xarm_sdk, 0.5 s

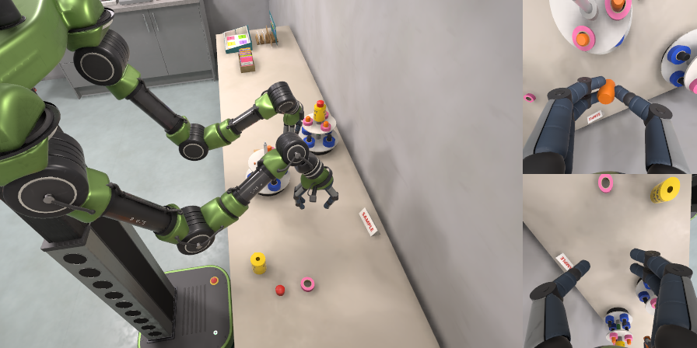R 619 -74 267, -1 0 -100, -96 29 1, 57, tips 0 -37 145, 12 36 146, -12 36 146. L 620 249 256, 3 -4 -100, 62 79 -1, 10, tips 0 12 143, 12 -14 146, -12 -15 146. Base. Camera 438 -641 1044, 3 68 -73, 99 -13 -7
right.set_servo_cartesian([618.6, -74.4, 267.2, 179.6, -0.2, -107.0])
right.set_gripper_position(382)
right.move_thumb(0.0, -37.3, 144.9)
right.move_index(11.5, 36.3, 146.4)
right.move_middle(-11.5, 36.5, 146.3)
left.set_servo_cartesian([619.7, 249.2, 256.5, -179.3, 2.9, 141.8])
left.set_gripper_position(65)
left.move_thumb(0.0, 12.4, 142.7)
left.move_index(11.5, -14.1, 145.5)
left.move_middle(-11.5, -14.5, 145.5)
base.move(0.0, 0.0, 0.0)

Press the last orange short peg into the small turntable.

right.set_servo_cartesian([618.3, -74.4, 267.7, 179.7, -0.2, -107.0])
right.set_gripper_position(378)
right.move_thumb(0.0, -37.1, 144.9)
right.move_index(11.5, 36.0, 146.3)
right.move_middle(-11.5, 36.1, 146.3)
left.set_servo_cartesian([495.4, 263.6, 298.1, -179.0, 2.4, 138.8])
left.set_gripper_position(0)
left.move_thumb(0.0, -16.9, 125.5)
left.move_index(11.5, 16.6, 127.8)
left.move_middle(-11.5, 16.1, 127.8)
